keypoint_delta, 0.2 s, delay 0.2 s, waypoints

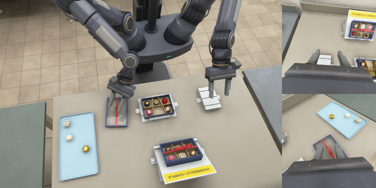R -95 773 322, -32 73 -61, -88 1 47, 36. L 354 704 356, 12 74 -66, -98 0 -18, 60. Camera 851, 2 89 45, 100 -3 0

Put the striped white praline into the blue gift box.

R450499462450503518471503546 L500499500
